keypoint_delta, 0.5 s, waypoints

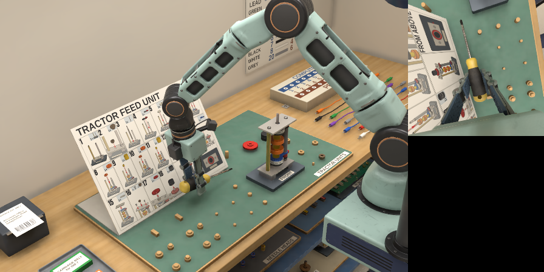R -56 881 1202, 12 99 11, 70 -1 -71, 30. Base. Camera 1748, -2 52 86, 100 4 0

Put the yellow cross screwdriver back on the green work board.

R500530498524499483482500526
